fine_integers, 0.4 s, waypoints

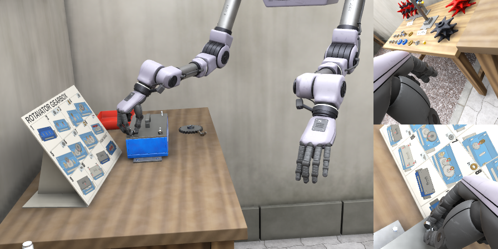R 555 -407 922, 0 0 -100, 89 -45 0, 9, tips 15 32 125, 21 54 126, 5 57 126, -11 40 66, -27 38 60. L 596 243 917, 0 0 -100, -100 0 0, 96, tips 15 12 123, 26 -105 124, 5 -106 125, -16 -106 122, -40 -102 103. Base. Camera 1624 567 1369, -79 -54 -29, -55 83 -5
55539,-40678,92215,26726,16502,-9,866,1515,3182,12463,2104,5434,12606,500,5661,12570,-1129,3995,6607,-2703,3757,5958,59603,24280,91664,-22197,22215,-10,9600,1502,1196,12309,2592,-10542,12444,500,-10618,12530,-1612,-10633,12168,-3972,-10202,10319,0,0,0

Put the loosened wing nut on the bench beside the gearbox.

55393,-40588,92205,23962,20299,-18,0,1615,4882,11863,2007,4753,12246,500,4761,12170,-1134,3999,6079,-2708,3760,5530,59568,24282,91653,-22199,22216,-8,9600,1500,1194,12310,2592,-10540,12445,500,-10616,12531,-1612,-10633,12168,-3972,-10201,10319,-3,5,1
